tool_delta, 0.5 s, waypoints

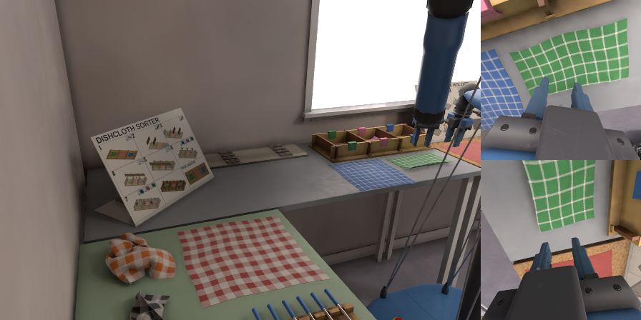R 924 543 1541, -5 99 11, -34 -12 93, 36. L 771 537 1506, -4 100 5, 99 4 -11, 40. Base. Camera 629, 0 38 93, 100 0 0

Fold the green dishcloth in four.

R480508494509500500503 L510510500497497466503 B500500500
